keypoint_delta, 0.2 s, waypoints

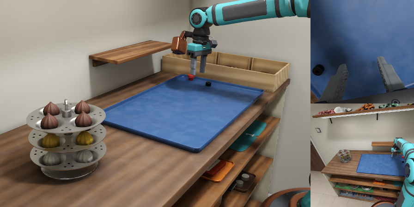R 195 389 1437, -1 100 -1, -71 -1 -70, 50. Camera 492, 1 35 94, 100 -3 0

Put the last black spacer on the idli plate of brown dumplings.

R535512553501500502498501504
